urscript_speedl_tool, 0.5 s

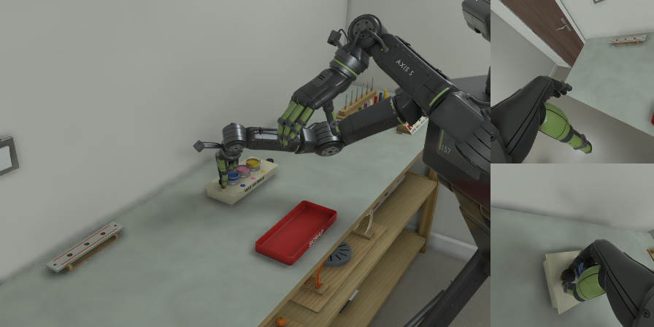R -68 815 1462, -1 100 1, -23 -1 97, 10, tips 15 29 124, 15 65 125, 7 44 70, -10 40 62, -21 39 56. L 131 435 974, 0 100 0, 95 0 31, 96, tips 15 12 123, 21 -106 124, 4 -106 125, -13 -107 122, -28 -104 102. Base. Camera 885, 0 46 89, 100 0 0

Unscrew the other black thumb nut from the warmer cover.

speedl(in_tool([-0.001, 0.000, 0.001, 0.01, 0.00, -1.97]), a=5) # right
rq_move(255) # right
set_thumb([-0.004, -0.005, 0.001]) # right
set_index([-0.001, 0.008, 0.002]) # right
set_middle([0.000, 0.001, -0.010]) # right
set_ring([0.000, 0.003, -0.008]) # right
set_little([-0.001, 0.001, -0.007]) # right
speedl(in_tool([0.002, 0.001, 0.000, 0.00, 0.00, 0.00]), a=5) # left
rq_move(0) # left
set_thumb([0.000, 0.000, 0.000]) # left
set_index([0.000, 0.000, 0.000]) # left
set_middle([0.000, 0.000, 0.000]) # left
set_ring([0.000, 0.000, 0.000]) # left
set_little([0.000, 0.000, 0.000]) # left
set_base([0.000, 0.000, 0.000])
